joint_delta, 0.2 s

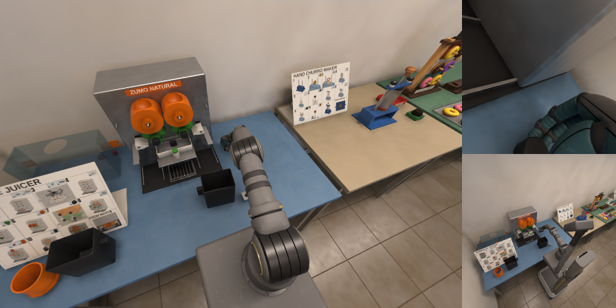R joints 6 76 -17 56 -109 -31 100, 661 -87 14, 0 0 -100, 96 30 0, 25, tips 13 21 104, 18 58 105, 3 59 105. Torso joints 578. Base. Camera 12 131 786, 60 -23 -77, -36 -93 0

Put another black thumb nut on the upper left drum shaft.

R496484496513497496504485t501509499i500497499m500497499
